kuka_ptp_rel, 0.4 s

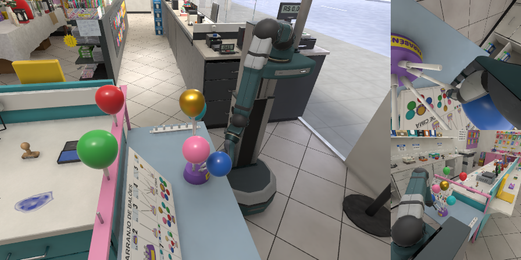R joints 47 70 96 -33 -110, 460 -483 1, 9 -92 -38, 73 32 -61, 1, tips 16 35 124, 16 59 126, 7 44 69. Torso joints 829. Base. Camera 1054 -720 673, -77 21 -60, 25 97 3

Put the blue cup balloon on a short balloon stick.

GRIP(3.0)
SET_thumb({thumb_x -1.1, thumb_y -7.8, thumb_z 0.8})
SET_index({index_x -1.3, index_y 8.6, index_z 1.8})
